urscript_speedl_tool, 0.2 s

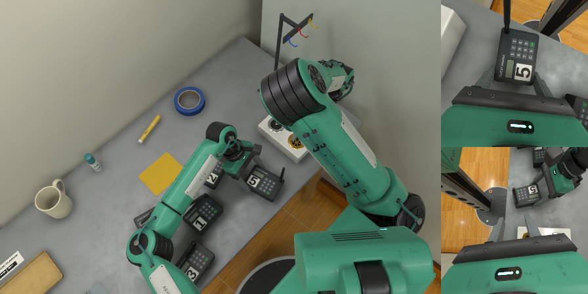R 183 978 500, -37 76 -53, -82 0 57, 45. L 39 1118 447, 45 84 -30, -54 -1 -84, 80. Camera 1140, -5 89 45, 100 6 0

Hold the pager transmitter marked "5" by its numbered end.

speedl(in_tool([-0.002, -0.001, -0.001, 0.00, 0.00, 0.00]), a=5) # right
rq_move(152) # right
speedl(in_tool([0.027, -0.103, 0.018, 0.08, 0.01, -0.17]), a=5) # left
rq_move(93) # left
